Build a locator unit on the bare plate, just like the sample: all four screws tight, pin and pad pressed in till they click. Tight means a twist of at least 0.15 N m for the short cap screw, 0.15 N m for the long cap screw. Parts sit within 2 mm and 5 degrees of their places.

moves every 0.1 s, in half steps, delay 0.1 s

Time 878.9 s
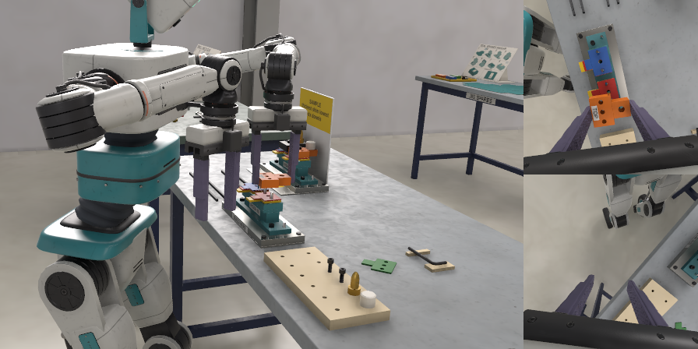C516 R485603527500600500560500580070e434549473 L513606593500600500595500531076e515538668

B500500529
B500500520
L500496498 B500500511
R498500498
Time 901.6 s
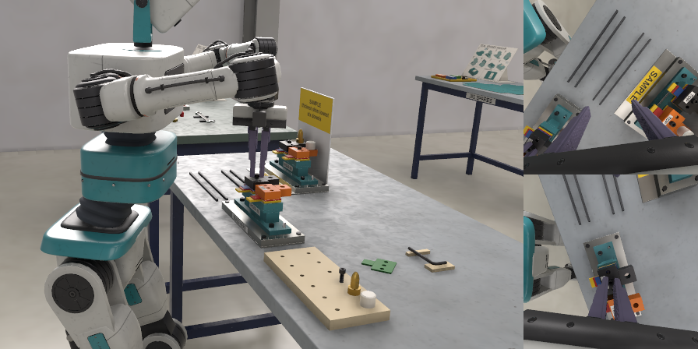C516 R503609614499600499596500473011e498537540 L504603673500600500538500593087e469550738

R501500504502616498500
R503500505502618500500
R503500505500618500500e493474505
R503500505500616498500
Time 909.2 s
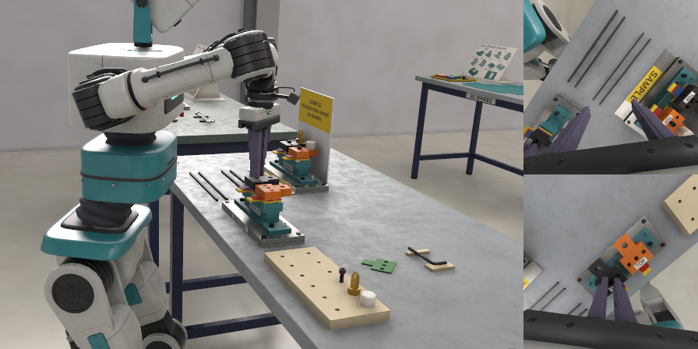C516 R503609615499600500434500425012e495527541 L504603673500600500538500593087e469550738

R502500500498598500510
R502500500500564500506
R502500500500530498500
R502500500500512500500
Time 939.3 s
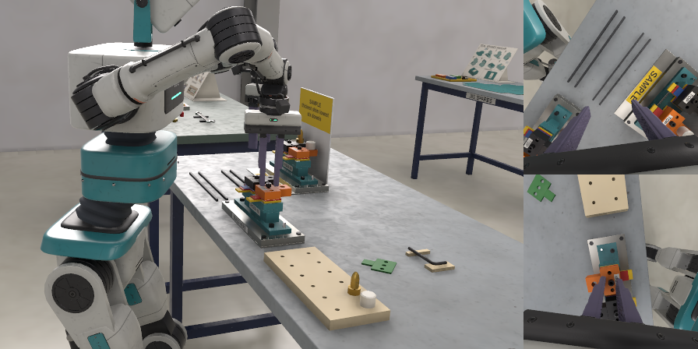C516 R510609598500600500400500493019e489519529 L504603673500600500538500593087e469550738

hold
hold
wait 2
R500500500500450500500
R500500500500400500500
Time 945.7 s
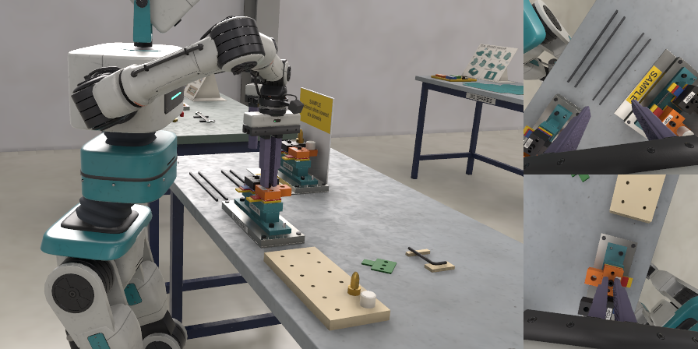C516 R510610598500600500404500471011e490520529 L504603673500600500538500593087e469550738

R502500502500530498500
R502500502500512498500
hold
hold
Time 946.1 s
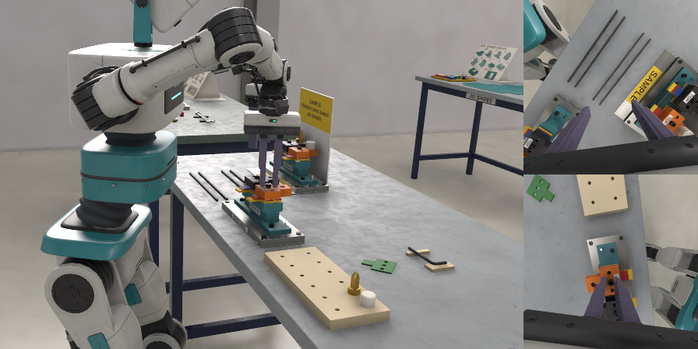C516 R510610598500600500400500494017e489519530 L504603673500600500538500593087e469550738

hold
hold
hold
R500500500500450500500
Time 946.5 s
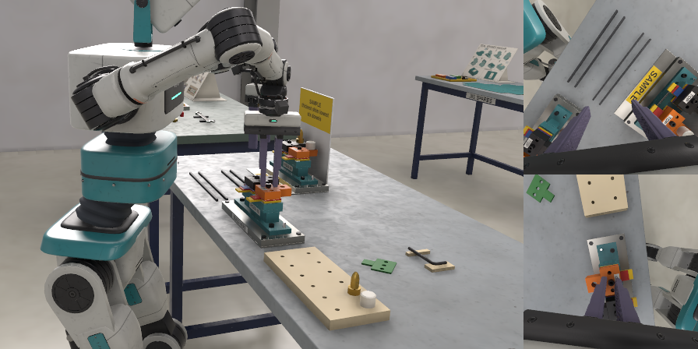C516 R510610598500600500400500493017e489519529 L504603673500600500538500593087e469550738

R498500500500400500500
R500500500500384500500
R500500500498384500500
R500500500498384500500
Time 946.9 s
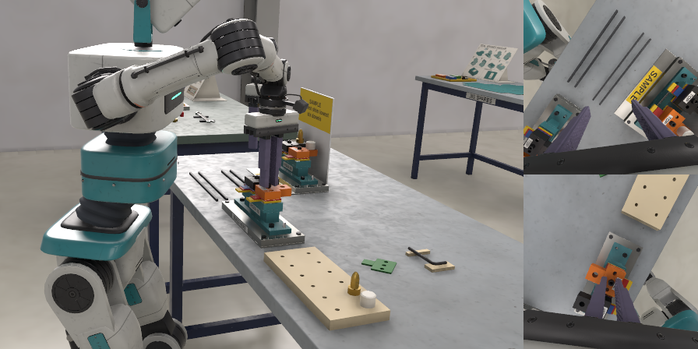C516 R510610598500600500429500429017e491524527 L504603673500600500538500593087e469550738

R500500500500384500500
R500500500500384500500
R500500500500384500500e505518495
R500500500500384500500
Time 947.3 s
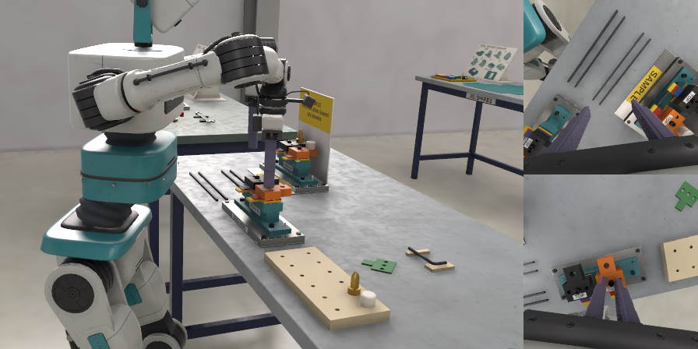C516 R510610598500600500522500402017e493530526 L504603673500600500538500593087e469550738

R500500500500384500500
R500500498500384500500
R500500500500384500500
R500500500500384500500e504514501
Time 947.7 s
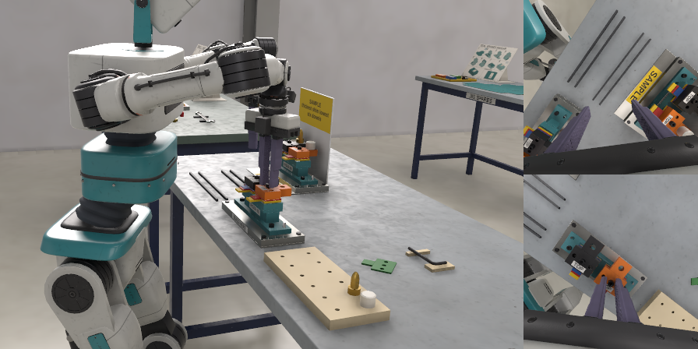C516 R510610598500600500590500457017e494535524 L504603673500600500538500593087e469550738

R500502500500384500500
R500500500500384500500
R500500500498384500500
R500500500498384500500
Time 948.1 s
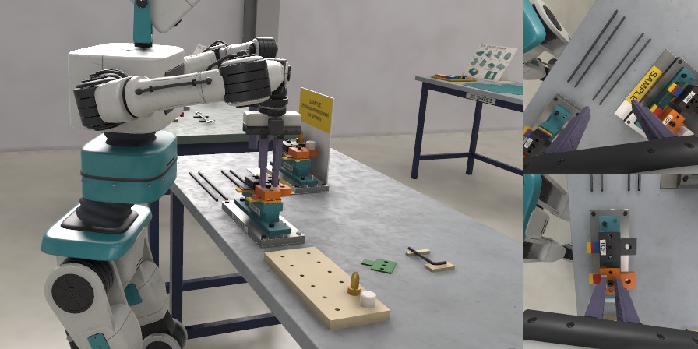C516 R510610598500600500590500543017e495539524 L504603673500600500538500593087e469550738

R500500500500384500500e502510500
R500500500500384500500
R500500500500384500500
R500502500500384502500
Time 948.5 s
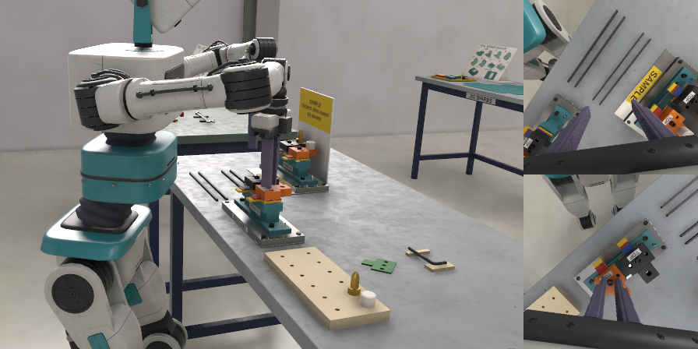C516 R510610598500600500522500598017e496542524 L504603673500600500538500593087e469550738

R500500500498384500500
R500500500498384500500
R500500502500386500500e502506502
R500500500500390500500
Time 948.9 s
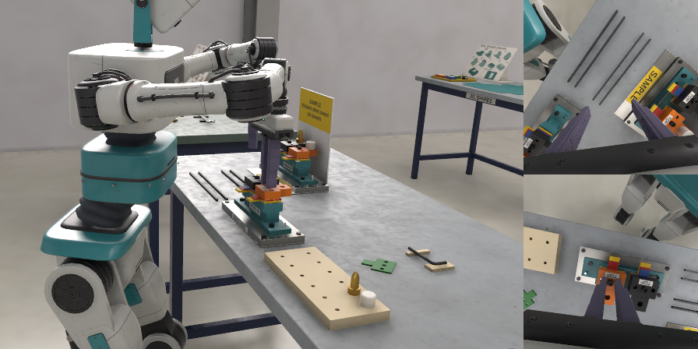C516 R510610598500600500438500578017e496545524 L504603673500600500538500593087e469550738

R500500498500402500482
R500500500500436500500
R500500500500470500500
hold
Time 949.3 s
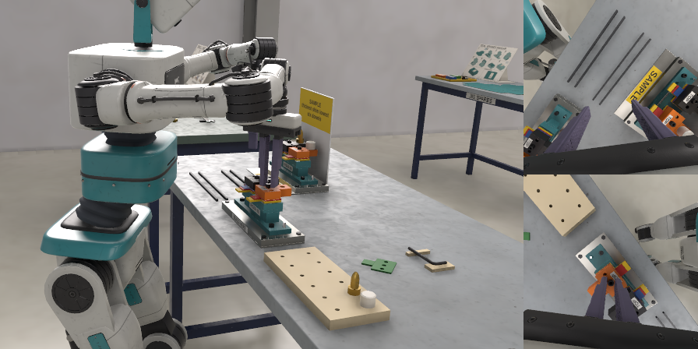C516 R510610598500600500407500538012e497546524 L504603673500600500538500593087e469550738

R500500500500498500500
hold
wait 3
R500500500500550500500
R500500500500600500500
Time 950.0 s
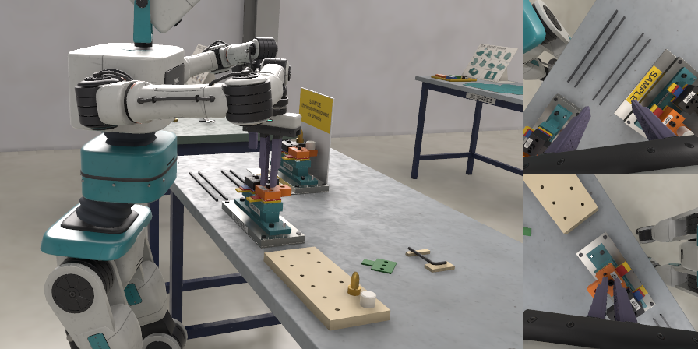C516 R510610598500600500409500542012e497546524 L504603673500600500538500593087e469550738

R500500500500614500500e498486500
R500500500500616500500
R500500500500616500500
R500500502500616500500
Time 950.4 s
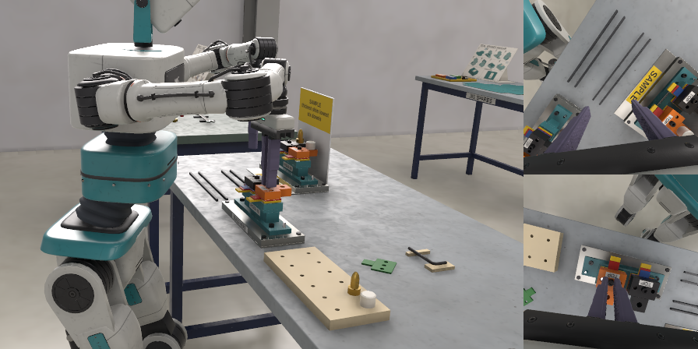C516 R510610598500600500475500597012e496544524 L504603673500600500538500593087e469550738

R500500502500616500500e498482502
R500500502502616500500
R500500502502616500500
R500500502500616500500
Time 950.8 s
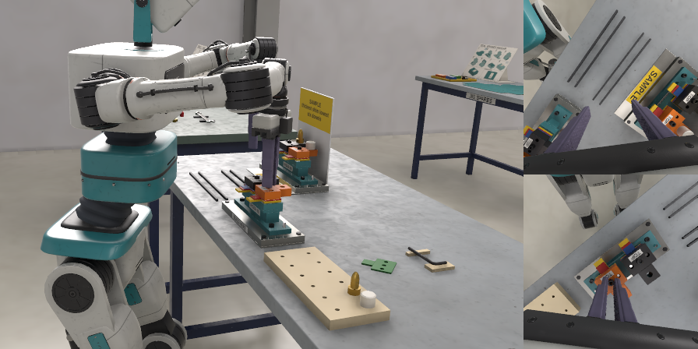C516 R510610598500600500560500580012e496540524 L504603673500600500538500593087e469550738

R500500502500616500500
R499500504500616498500e496480501
R499500504500616498500
R499500504502616498500
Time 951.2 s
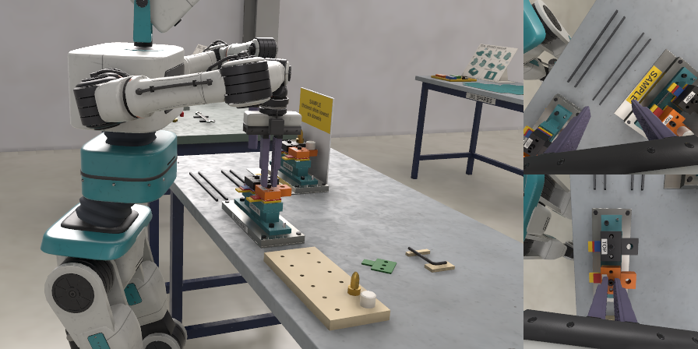C516 R510610597500600499600500503012e495537525 L504603673500600500538500593087e469550738

R501500504502616498500
R501500504502616500500e494478501
R501500504502616500500
R502502502500616498500
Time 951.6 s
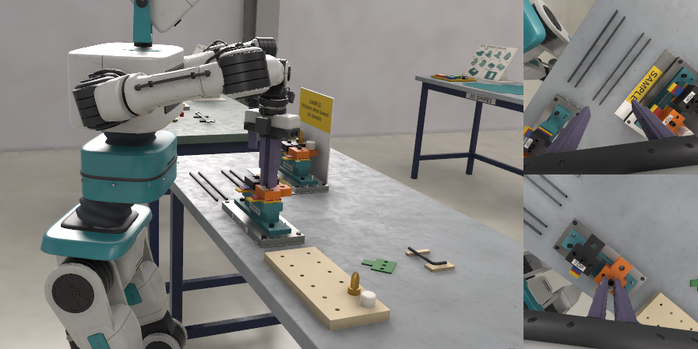C516 R510610598499600500565500424012e494533525 L504603673500600500538500593087e469550738

R502502502500616498500
R502502502500616498500
R502502502500616500500
R502502502500616500500e491470509
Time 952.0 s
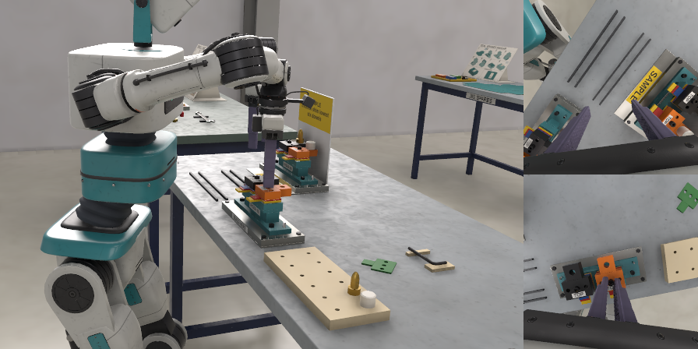C516 R510610598500600500481500402012e493528526 L504603673500600500538500593087e469550738

R502502502500616498500
R502502502500614498500
R502500500500610500500
R502500500500598500510
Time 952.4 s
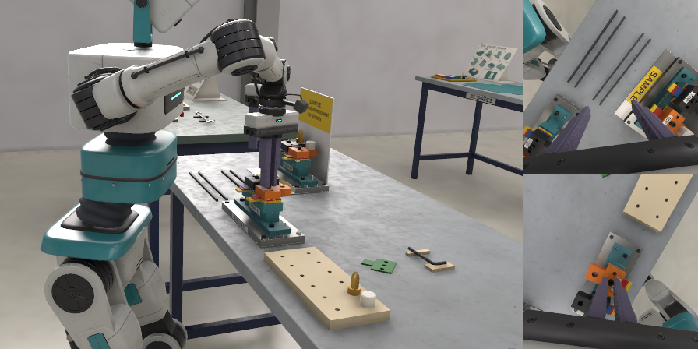C516 R510610598500600500412500453012e490522528 L504603673500600500538500593087e469550738

R502500500500564500506
R502500500500530500500
R500500500500512500500
hold
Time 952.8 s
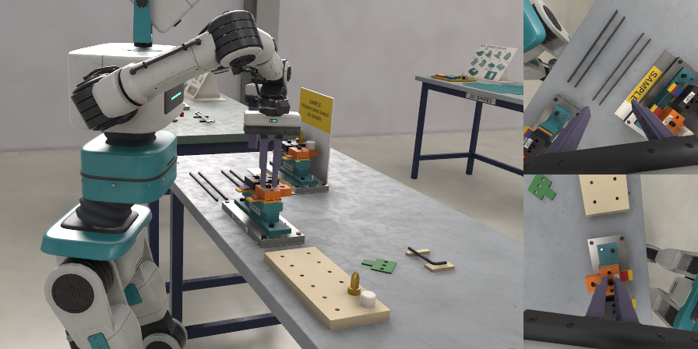C516 R510610598500600500400500493018e490520529 L504603673500600500538500593087e469550738

hold
R500500500
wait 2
R500500500500450500500
R500500500500400500500
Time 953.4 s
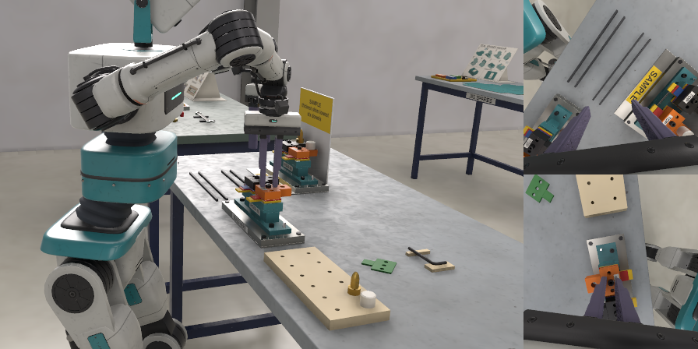C516 R510610598500600500401500488018e490521528 L504603673500600500538500593087e469550738

R500502500500384500500
R500502500500384500500
R500500500500384500500
R502500500500384500500e507518497
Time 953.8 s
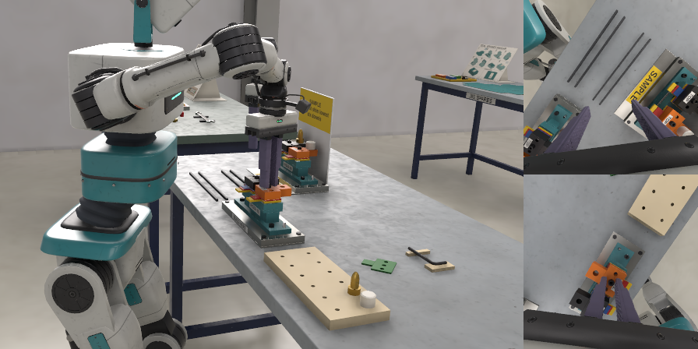C516 R510610598500600500447500415018e492528526 L504603673500600500538500593087e469550738

R500500500500384500500
R500500500500384500500
R500502500500384500500
R500500500500384500500
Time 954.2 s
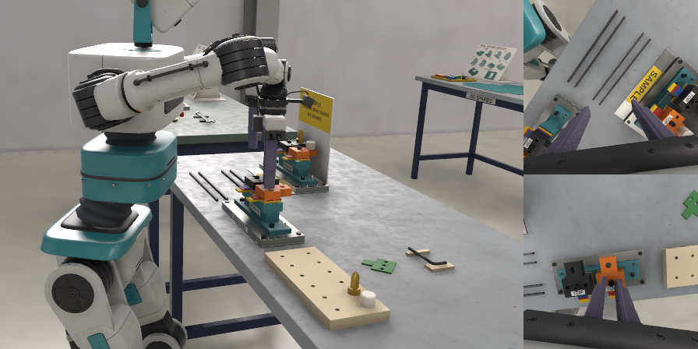C516 R510610598500600500533500406018e494532525 L504603673500600500538500593087e469550738

R500500500500384500500
R500500500500384500500e503514496
R500500500500384500500
R500500500500384500500
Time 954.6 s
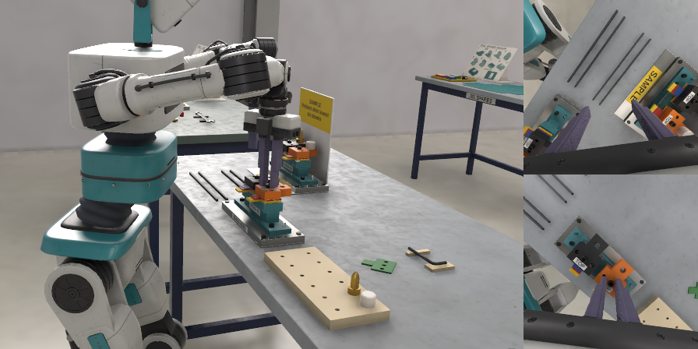C516 R510610598500600500594500467018e495536525 L504603673500600500538500593087e469550738

R500500500500384500500
R500502500500384500500
R500500500500384500500e502508500
R500500500500384500500
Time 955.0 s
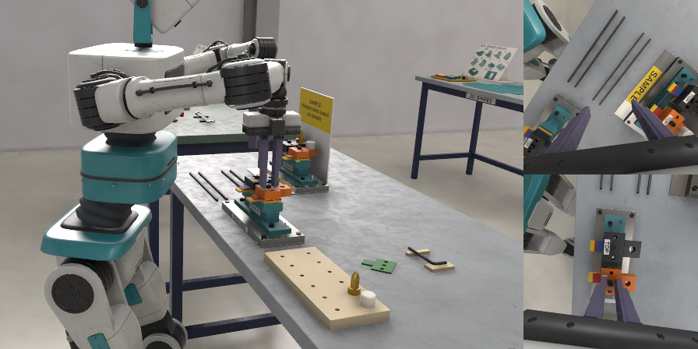C516 R510610598500600500585500553018e495540524 L504603673500600500538500593087e469550738

R500500500500384500500
R500500500498384500500
R500500500498384500500
R500500500500384500500
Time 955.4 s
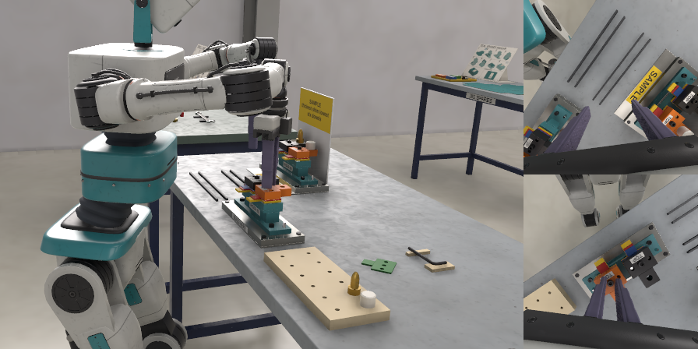C516 R510610598500600500511500599018e496543524 L504603673500600500538500593087e469550738

R500500500500384500500
R500500500498386500500e502506502
R500500500498390500500
R500500500500402500482
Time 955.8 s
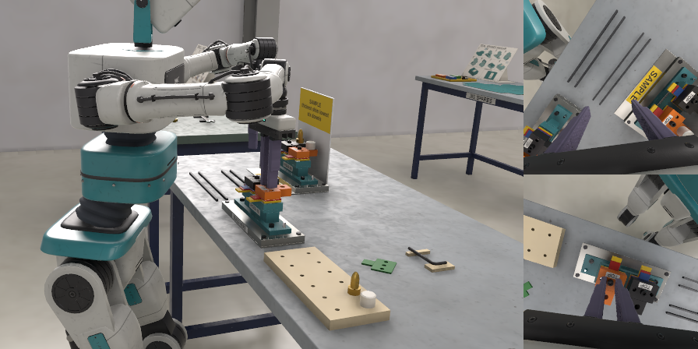C516 R510610598500600500430500572018e496546524 L504603673500600500538500593087e469550738

R500502500500436500500
R500502500500470500500
R500500500500488500500
hold
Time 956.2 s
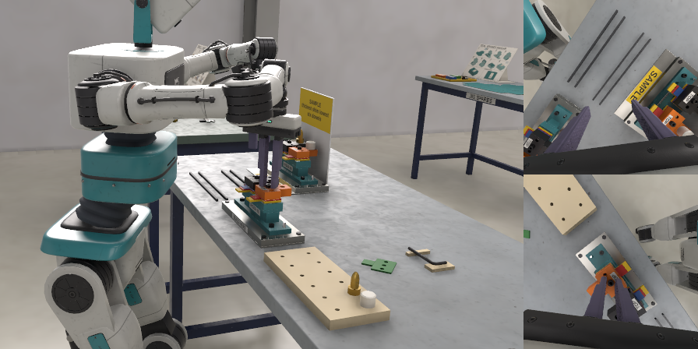C516 R510610598500600500407500537012e497547524 L504603673500600500538500593087e469550738

R500498500
hold
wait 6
R500496500500550500500
R500496500500600500500e498484500
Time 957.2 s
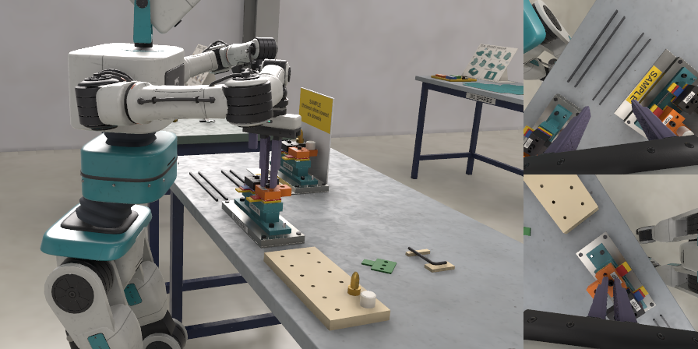C516 R510610598500600500409500541011e497547524 L504603673500600500538500593087e469550738

R500496500500616500500
R498496502500616500500
R498496502500616500500
R498496502500616500500
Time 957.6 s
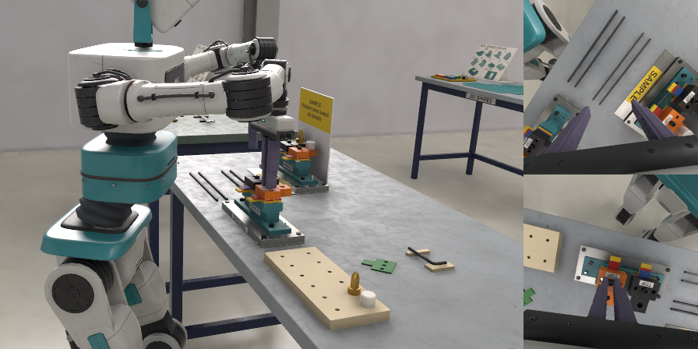C516 R510610598500600500475500597011e496544524 L504603673500600500538500593087e469550738

R498496502500616500500e498482502
R498496502502616500500
R497496504502616500500
R499496504502616500500
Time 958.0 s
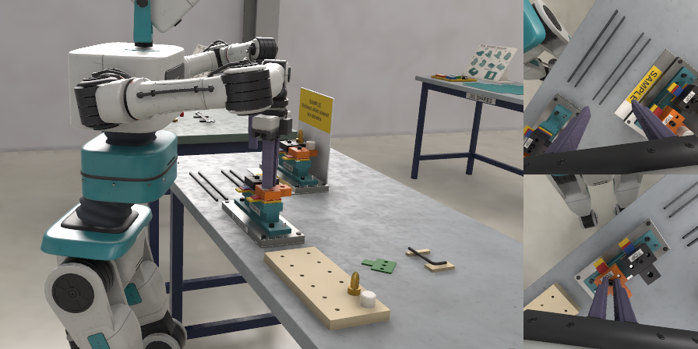C516 R510610598500600500560500580011e496541524 L504603673500600500538500593087e469550738

R499496504500616500500e496478501
R499496504500616500500
R499496504502616498500
R499496504502616498500
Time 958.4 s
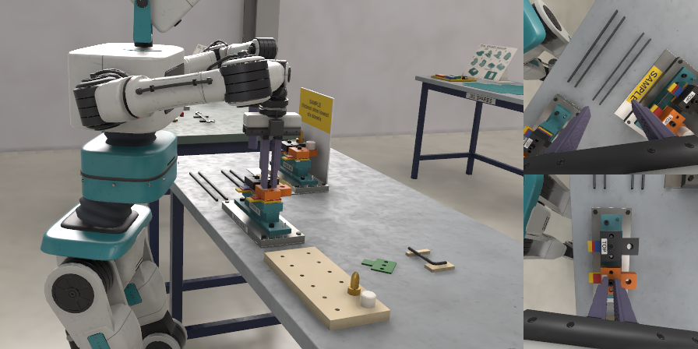C516 R510610597500600499600500503011e495537524 L504603673500600500538500593087e469550738

R499496504502616500500
R501496504502616500500e495478505
R501498504502616498500
R501498504500616498500
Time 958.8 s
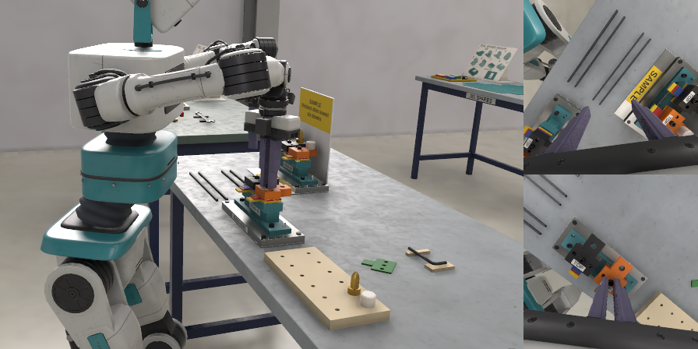C516 R510610598499600500565500424011e494533525 L504603673500600500538500593087e469550738

R501498504500616498500
R501498504500616498500
R502498502502616498500e491472507
R502498502502616500500
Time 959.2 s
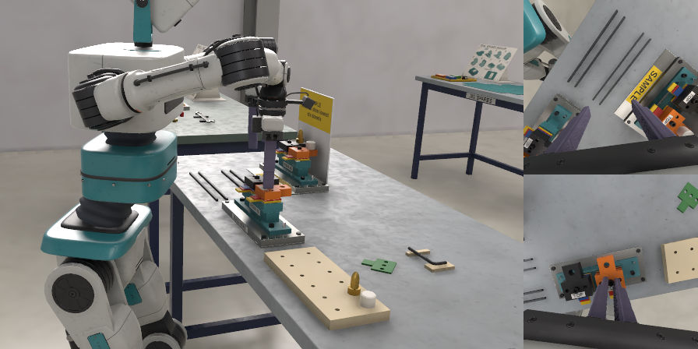C516 R510611598500600500481500402011e493528526 L504603673500600500538500593087e469550738

R502498502500616500500
R502498502500616500500
R502498502500610500500
R502496502500598500510
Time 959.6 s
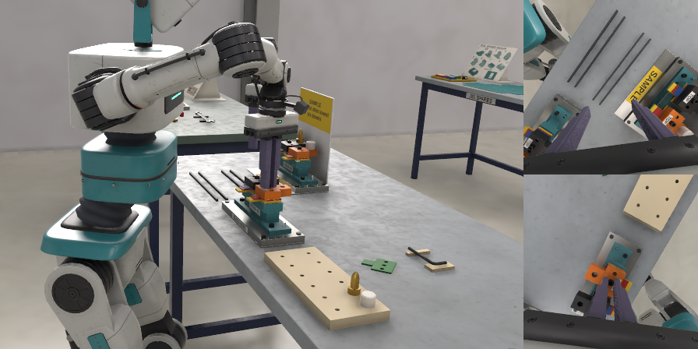C516 R510611598500600500412500453011e491523528 L504603673500600500538500593087e469550738

R502496502500564500506
R500496502500530500500
R500496500500510498500
R500500498
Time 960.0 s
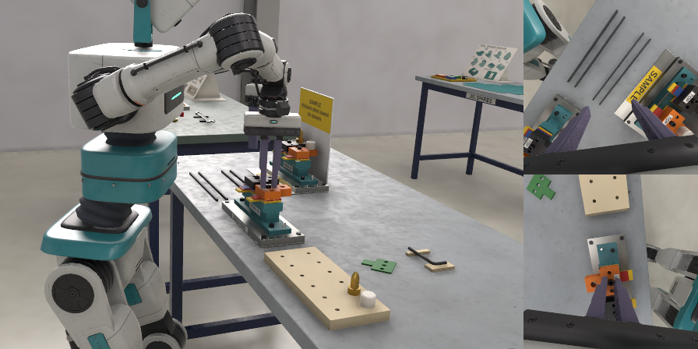C516 R510610598500600500400500493021e490521529 L504603673500600500538500593087e469550738

R500502498500500500500
hold
hold
hold
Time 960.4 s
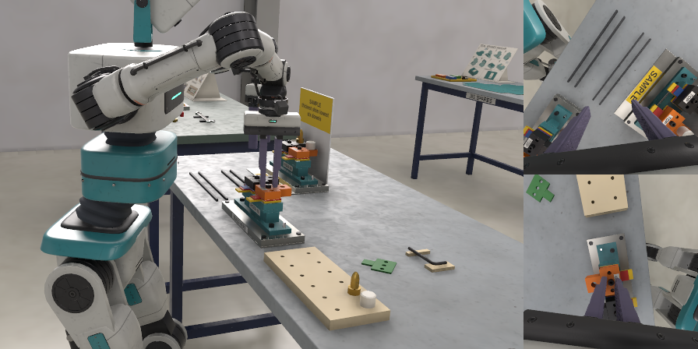C516 R510610598500600500400500493017e490521529 L504603673500600500538500593087e469550738

hold
hold
R500502500
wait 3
R500500500500454500500
R500500500500406500500
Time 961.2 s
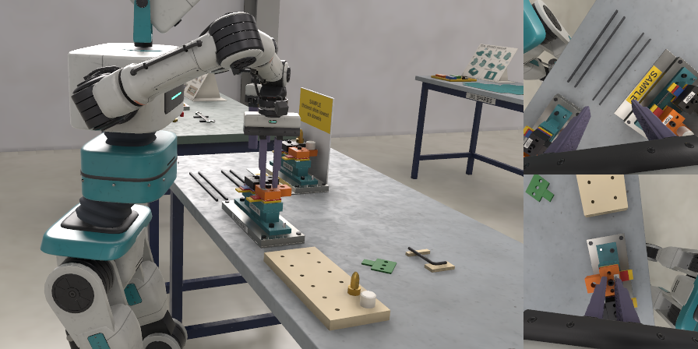C516 R510610598500600500401500488017e490522528 L504603673500600500538500593087e469550738

R500500500500392500500e507518495
R500500500498390500500
R500500500498390500500
R502500500500392500500
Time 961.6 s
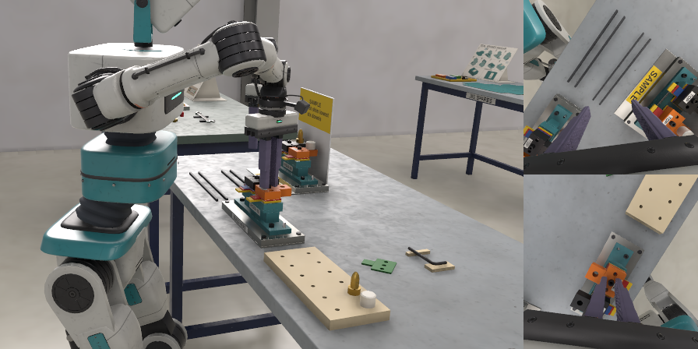C516 R510610598500600500443500418017e492527527 L504603673500600500538500593087e469550738

R500500500500392500500
R500500500500390500500
R500500500500390500500
R500500500500390500500
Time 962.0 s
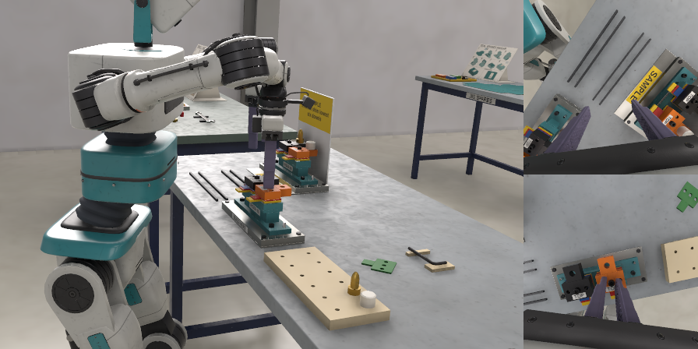C516 R510610598500600500523500403017e494532525 L504603673500600500538500593087e469550738

R500500500500390500500
R500502500500392500500e503514496
R500500500500392500500
R500500500500390500500
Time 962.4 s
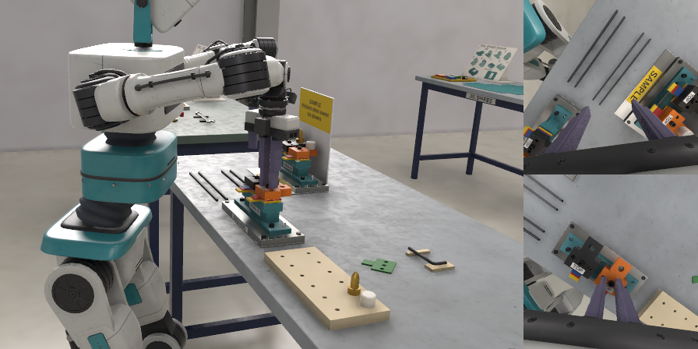C516 R510611598500600500588500452017e495536525 L504603673500600500538500593087e469550738

R500500500500390500500
R500500500498390500500
R500500500498390500500e504510503
R500500500500392502500
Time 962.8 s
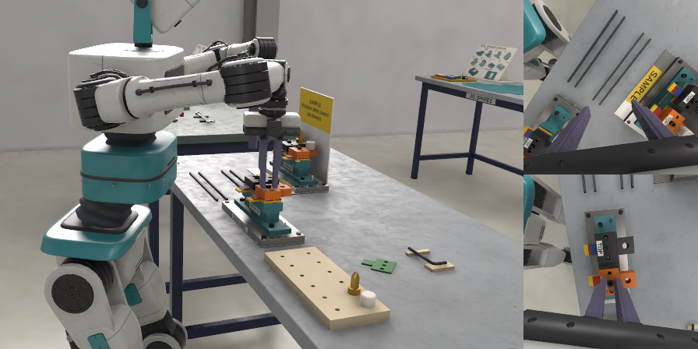C516 R510610598500600500594500535017e495540524 L504603673500600500538500593087e469550738

R500500500500392502500
R500500500500392500500
R500500500500396500500
R500500500500408500482e500504498
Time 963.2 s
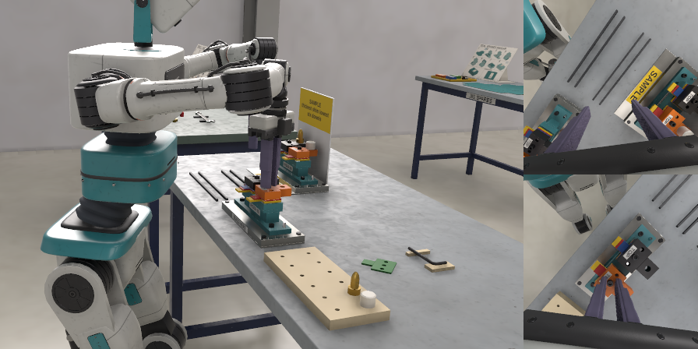C516 R510610598500600500537500593017e496543524 L504603673500600500538500593087e469550738

R500500500500440500500
R500500500500472500500
R500500500500490500500
hold
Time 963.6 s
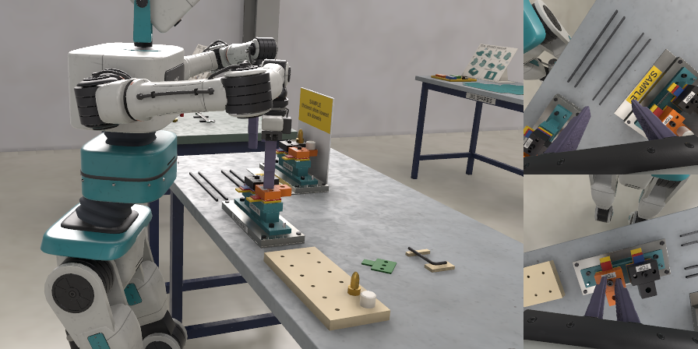C516 R510610598500600500499500600012e496543524 L504603673500600500538500593087e469550738

hold
R500500502500500500500
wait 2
R500500502500548500500
R500500502500596500500
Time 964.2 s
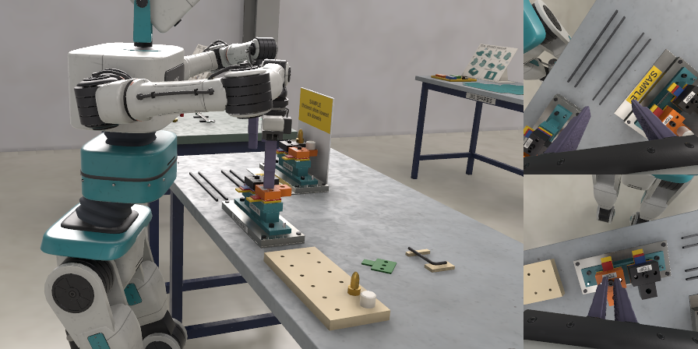C516 R510610598500600500513500599012e496543524 L504603673500600500538500593087e469550738

R500500502500612500500
R500500502500612500500
R500500502500612498500e496482499
R500500502500612498500
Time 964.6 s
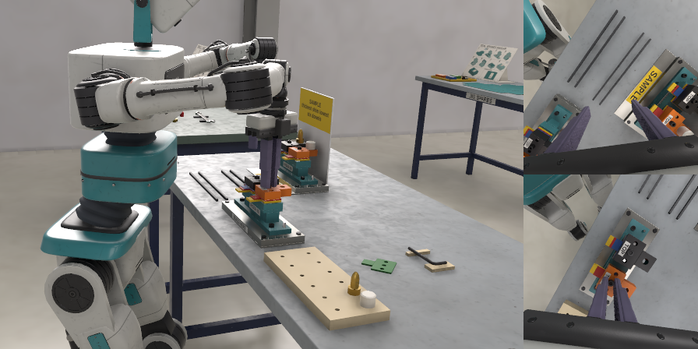C516 R510610598500600499584500554012e496540524 L504603673500600500538500593087e469550738

R500500502502612500500
R500500502502612500500
R500500502502612500500e496480501
R500500502500612500500
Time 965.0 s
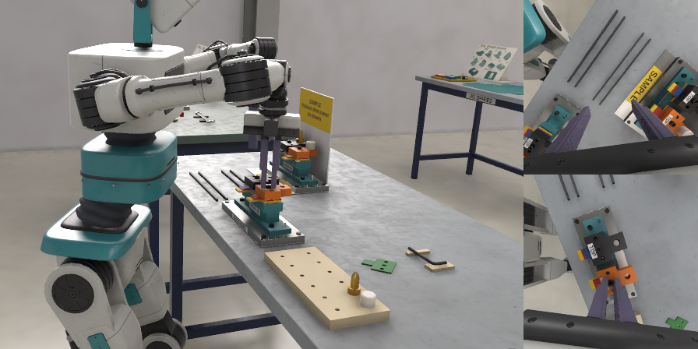C516 R510610598499600500596500471012e495536524 L504603673500600500538500593087e469550738

R500500502500612498500
R500500500500612500500
R498500500500612500500
R498502500500612500500
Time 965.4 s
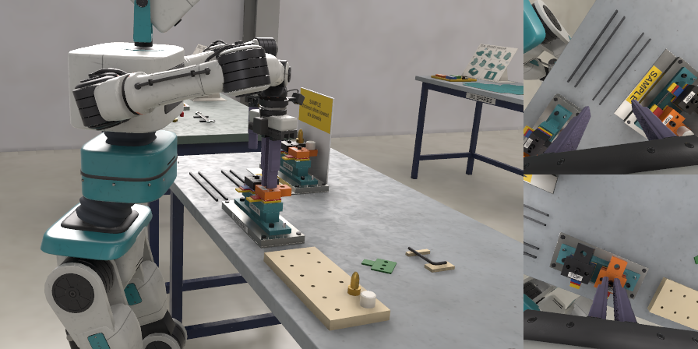C516 R510610598500600500540500409011e494533525 L504603673500600500538500593087e469550738

R498502502500612500500e493476505
R498502502502614500500
R500502502500614500500
R500502502500606500500
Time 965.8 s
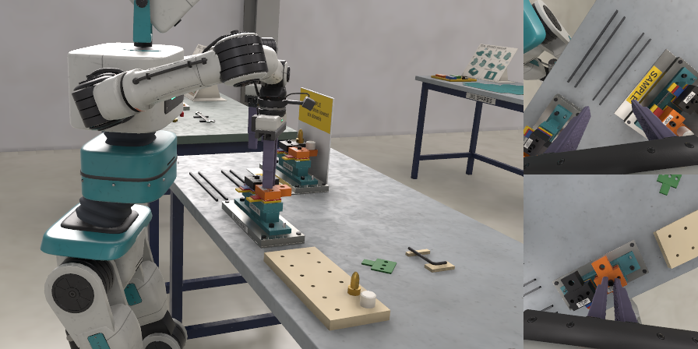C516 R510610598500600500456500410011e492528526 L504603673500600500538500593087e469550738

R500502502500564500500
R502502502500522500500
hold
hold
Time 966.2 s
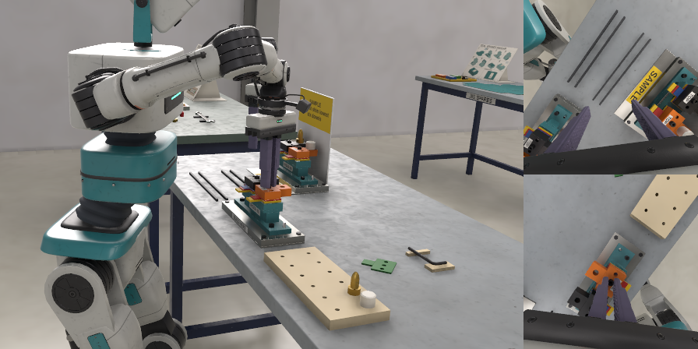C516 R510610598500600499433500426011e492526527 L504603673500600500538500593087e469550738

R502502502502548500500
R502502502502590500500e491476507
R502502500500564500500
R502502500500522500500
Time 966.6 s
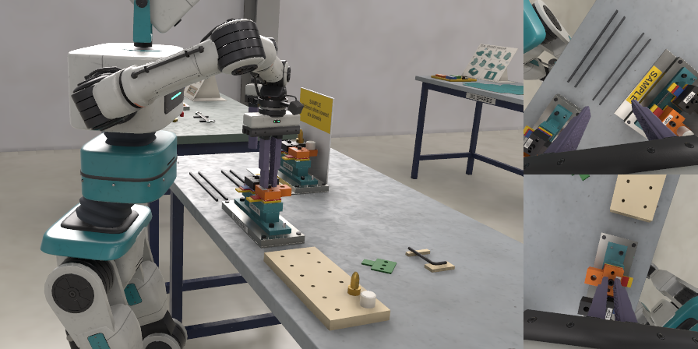C516 R510610598500600500408500460012e491523528 L504603673500600500538500593087e469550738

hold
hold
R502502500500500500510
R502502500500500500506
hold
